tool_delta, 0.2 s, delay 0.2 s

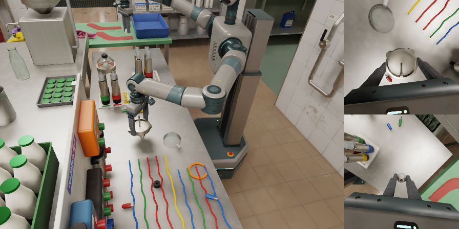R -316 629 1740, 0 100 0, -69 0 73, 31. L -137 804 872, 0 100 0, -45 0 -90, 106. Base. Camera 888, 2 64 77, 100 -4 0

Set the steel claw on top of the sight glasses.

R500500500500500500495 L439397442500500520490 B500500500
